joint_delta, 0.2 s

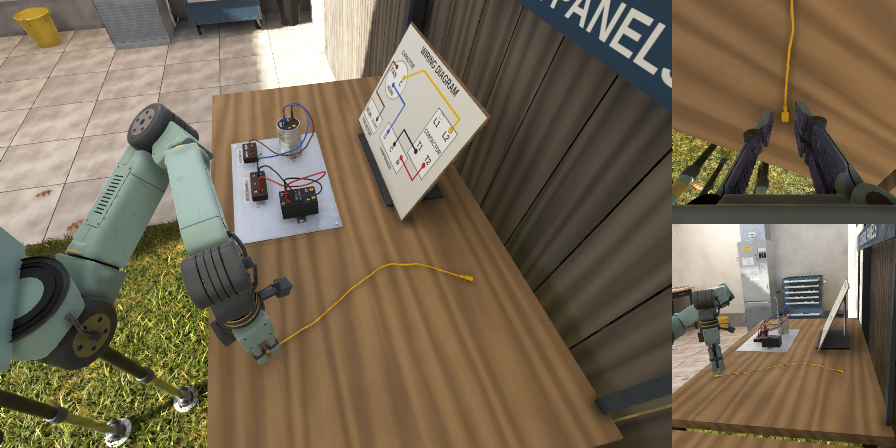R joints -52 108 66 137 63 90 -104, 503 -118 898, 4 -3 -100, 26 -97 4, 28. Torso joints 571. Base. Camera 541 -371 1522, 25 57 -79, 91 -41 -1

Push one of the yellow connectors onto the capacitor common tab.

R521492546489513495507500 B500500500
